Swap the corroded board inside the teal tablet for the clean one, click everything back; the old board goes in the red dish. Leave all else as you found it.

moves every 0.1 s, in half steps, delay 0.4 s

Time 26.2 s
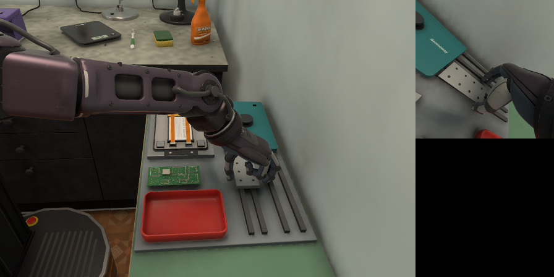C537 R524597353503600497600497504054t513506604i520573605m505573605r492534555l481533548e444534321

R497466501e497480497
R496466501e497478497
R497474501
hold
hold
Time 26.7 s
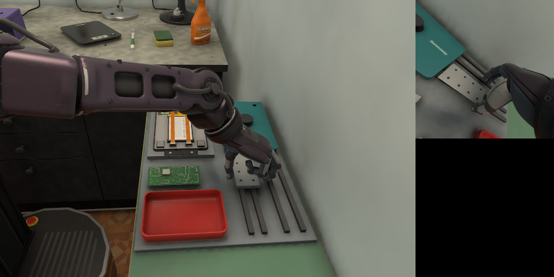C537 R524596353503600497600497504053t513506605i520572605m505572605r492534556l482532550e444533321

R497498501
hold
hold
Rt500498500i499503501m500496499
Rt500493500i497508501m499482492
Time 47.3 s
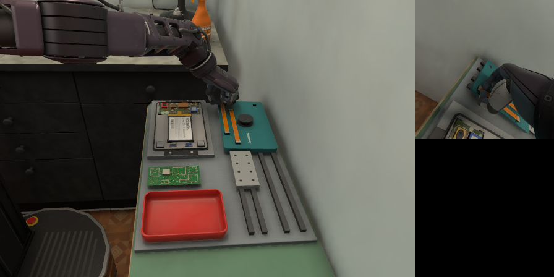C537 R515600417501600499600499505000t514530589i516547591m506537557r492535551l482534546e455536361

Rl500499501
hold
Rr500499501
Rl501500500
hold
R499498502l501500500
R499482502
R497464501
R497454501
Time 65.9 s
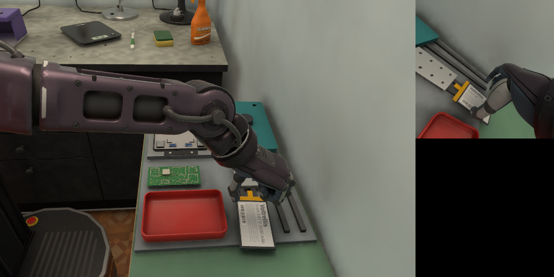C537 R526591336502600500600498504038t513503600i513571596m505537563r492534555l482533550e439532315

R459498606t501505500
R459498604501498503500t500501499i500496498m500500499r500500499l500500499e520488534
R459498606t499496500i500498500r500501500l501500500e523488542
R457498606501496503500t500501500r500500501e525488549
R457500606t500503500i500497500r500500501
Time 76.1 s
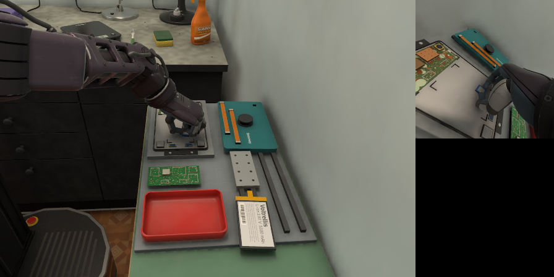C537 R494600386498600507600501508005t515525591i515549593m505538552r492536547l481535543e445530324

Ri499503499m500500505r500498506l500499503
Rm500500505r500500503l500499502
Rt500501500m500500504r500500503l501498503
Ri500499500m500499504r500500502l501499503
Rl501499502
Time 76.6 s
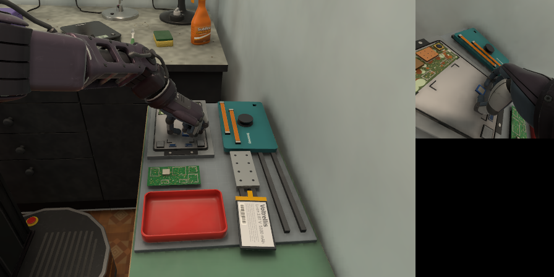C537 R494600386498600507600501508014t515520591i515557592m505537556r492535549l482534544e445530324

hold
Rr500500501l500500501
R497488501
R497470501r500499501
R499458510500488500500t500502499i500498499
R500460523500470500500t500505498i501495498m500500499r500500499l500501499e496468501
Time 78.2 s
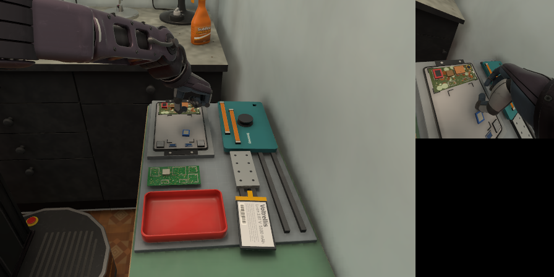C537 R495592399497600503577500564010t514523590i515556592m505536563r492534556l482533550e447523329

R501500545498436495500
R501498545498438495500
R502498537499448497500e514522562
R501500528499462497500
R498500516501478498500
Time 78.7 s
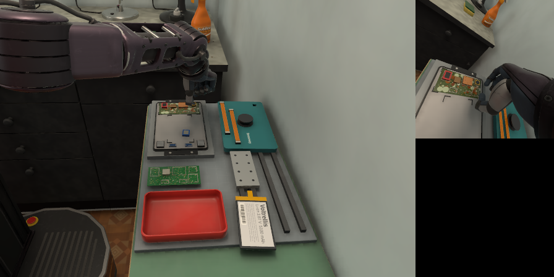C537 R497592411498600500526500597010t514523590i515556592m505536563r492534556l482533550e451534337

R497500508501488498500
hold
R499498502
hold
hold
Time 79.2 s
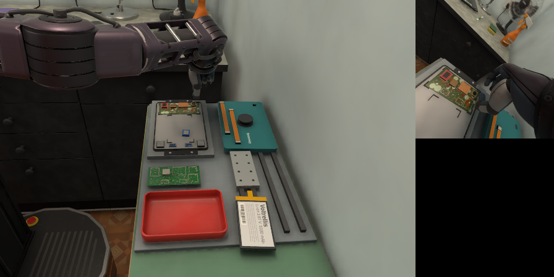C537 R497592418500600500492500600010t514523590i515556592m505536563r492534556l482533550e454539350

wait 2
R497510501
R497522503497500501500
R497532503
R497530503
R497526501
R497516501
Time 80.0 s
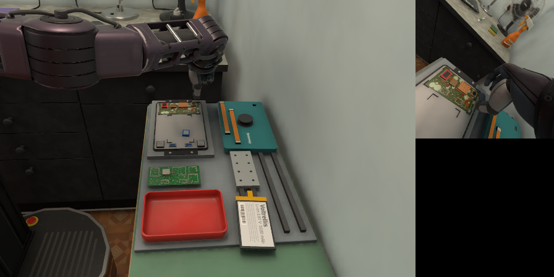C537 R497592418501600500491500600010t514523590i515556592m505536563r492534556l482533550e454540351

R497510501
hold
hold
Rt500505500i500495500
hold
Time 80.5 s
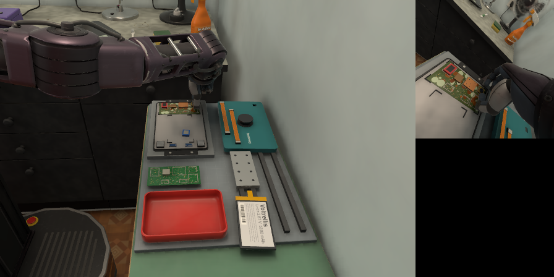C537 R497600418500600499491501600010t514523590i515556592m505536563r492534556l482533550e454544352

Ri500495500
Ri501495500
Rt500496500i501495500
Rt500496500i501495500
Rt500501499i500497498
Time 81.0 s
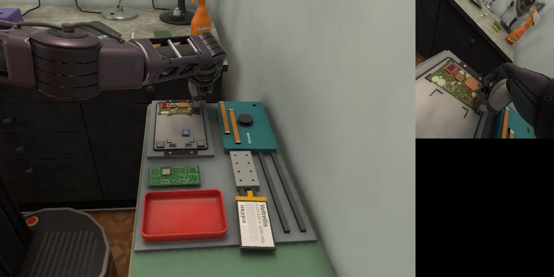C537 R497600418500600499491501600005t514526590i515552592m505536563r492534556l482533550e454544352

Rt500504498i500497497m500500498r500500498l500500499
Rt501505498i501496497l500501498
R497500501t501505498i501495497m500500498r500500498
Ri501494497m500500498r500500498l501501498
Rt500506498i501493497m500500498
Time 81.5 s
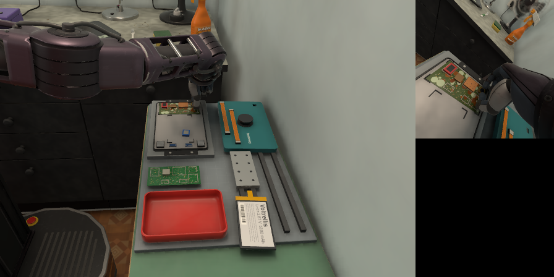C537 R497600418500600499491501600005t514525590i516548593m505536562r492534556l482533550e454544352

Ri501492496m500500498r500501498
Rt501507498m500500498l500500499
Rt501508497i502491495l500500499
hold
Rt501510496i502489494m500500499r500500499l500500499
R497504501
Rt501511495i502488493m500501498r500500498l500500499
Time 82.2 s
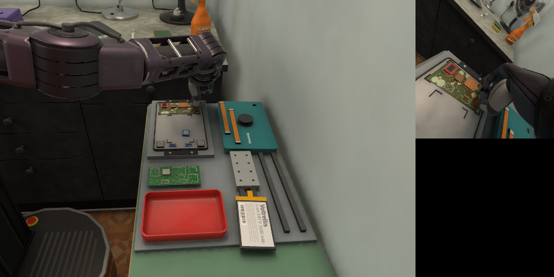C537 R497600418500600499491501600003t514527590i515548592m505536559r492534552l482534547e454544352

hold
Rt501513494i502487492l500500499
hold
Rt502514493i503486491m500500499r499501499l500501499
hold
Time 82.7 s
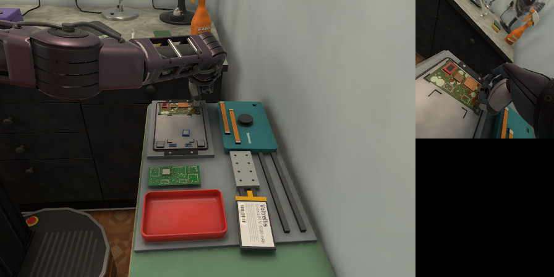C537 R497600418500600499491501600003t515527590i516548592m505537556r492535550l482534546e454544352

R497502501t502515492i503485490m500500499r500501499
R497498501
R497496501t502517491i503484489m500500499r500500499l500500499
R497494501
R497492501
R497490501i503483488m500500499r500501499
hold
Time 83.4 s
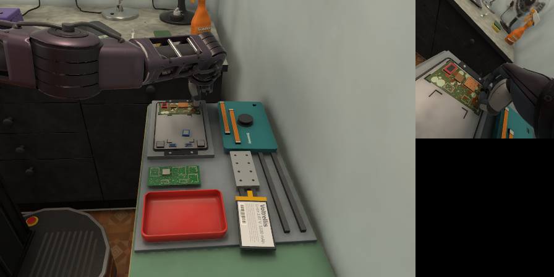C537 R497600418500600499491501600003t514527590i516548592m505537554r492536548l482535544e454544352

hold
hold
R495494485
R489490464
R486492438e488486437
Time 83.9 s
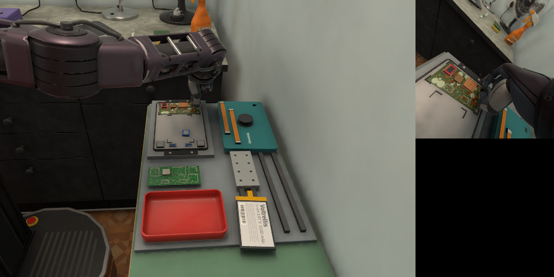C537 R497599418500600499491501600003t514527591i516548592m505537553r492536547l482535543e454544352

R482496424
R484498431
R487500453
R491500476
R495500490t504517490
R497498497
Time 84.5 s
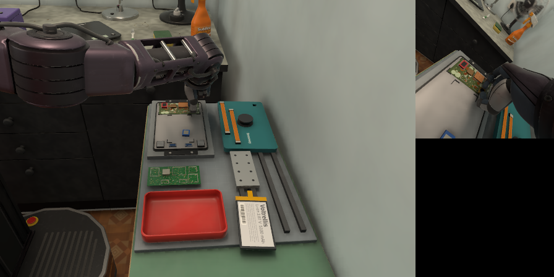C537 R495598407500600499491501600003t514527591i516548592m505537553r492536547l482535543e452542341

hold
hold
hold
hold
R497502501500504500500
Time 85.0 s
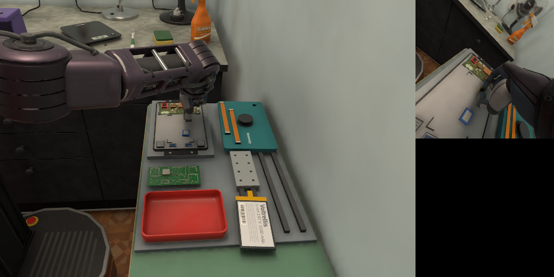C537 R493598400500600499491501600003t515527591i516548592m505537553r492536547l482535543e450542334

R497504501499508497500
R497508501499508497500
R499508502499508497500
R499510502
R497508501501502498500
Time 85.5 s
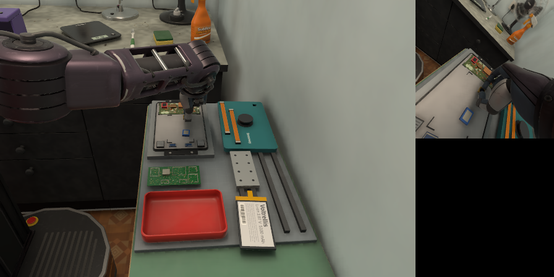C537 R493598400500600499491501600003t515527591i516548592m505537553r492536547l482535543e450542334

R497506501
hold
hold
Rt501510495i501491495
R497502501t500501500i500499500
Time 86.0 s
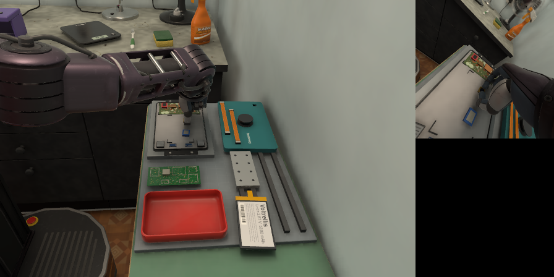C537 R493600400501600498497502600003t515527591i516548592m505537553r492536547l482535543e449542333

Rt500498500i500502500
Rt500495500i500505500
Rt500493501i500509500m500499502r500500501l500500501
Rt499497500i499507500m500500505r500498505l500499503
Rt499500499i499503499m500499506r500499503
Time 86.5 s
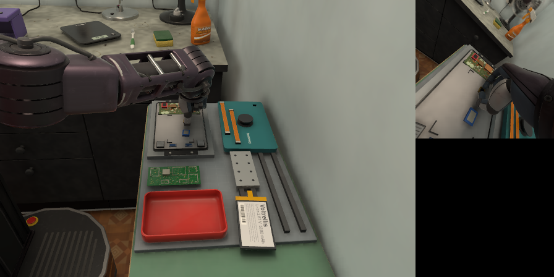C537 R493600400502600499497502600003t515527591i515548592m505537553r492536547l482535543e449543333

Rm500499506r500498505l501499504
Rm500500505r500499504l501499503
Rt500501500r500499504l501499503
hold
hold
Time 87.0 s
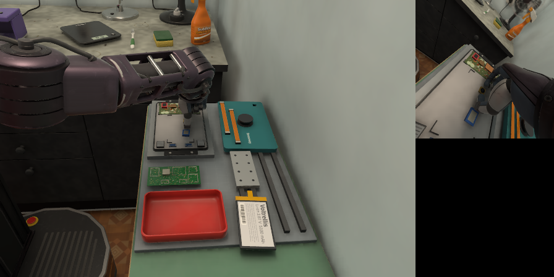C537 R493601400502600498497502600012t514522591i515556592m505537557r492535551l481534546e449543333

R499482504l500500501
R498466506t500497500i500503500
R495456521500498500500e507474511
R492460542499496502500e512474527
R491474562499494502500e518484546
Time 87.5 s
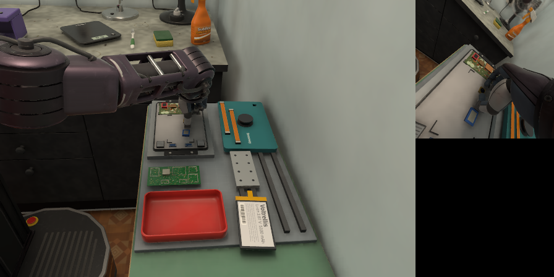C537 R493601400502600499497502600010t514523591i515555591m506537562r492534555l482533549e449543333

R488490572501492503500e518494553
R489498562e514502545
R492500542500496500500
R495498521500498500500
R496498511
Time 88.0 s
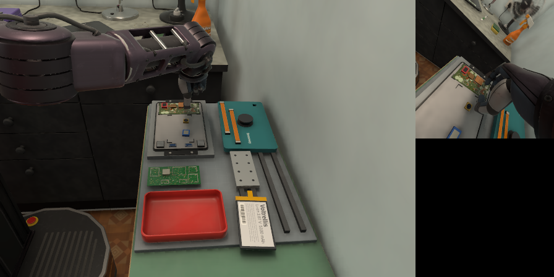C537 R492592409501600498493502600014t514520591i515558591m505537562r492534555l482533550e451538338

hold
hold
R497500501
hold
hold
